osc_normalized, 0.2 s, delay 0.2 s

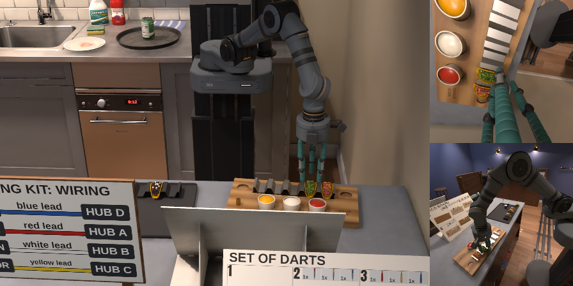R 515 327 947, 0 1 -100, -58 -81 -1, 43. Base. Camera 2099 204 1917, -87 -10 -48, -10 100 -3

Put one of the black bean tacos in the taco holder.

[0.004, -0.227, 0.040, 0.002, -0.004, 0.012, 0.33, 0.000, 0.000, 0.000]
